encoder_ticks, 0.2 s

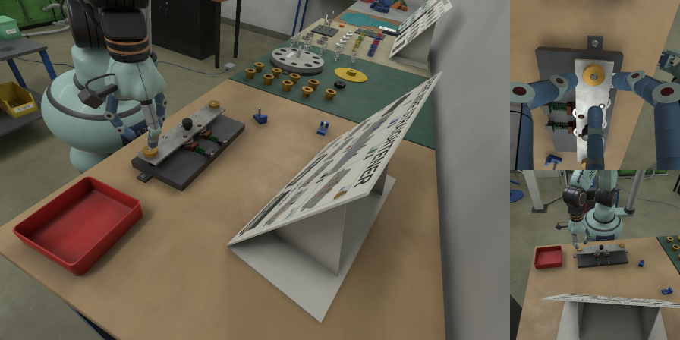R joints 34 2 120 7 51 168, 302 -200 102, -1 1 -100, -90 44 1, 42, tips 0 -29 147, 25 15 147, -25 15 147. Torso joints 224. Base. Camera 650 -495 423, -26 68 -68, 88 45 12
2430,2073,3410,2131,2623,3960,42,0,-29,147,25,15,147,-25,15,147,224,0,0,2048

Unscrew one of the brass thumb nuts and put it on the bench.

2425,2099,3428,2135,2578,3961,42,0,-29,147,25,15,147,-25,15,147,224,0,0,2048
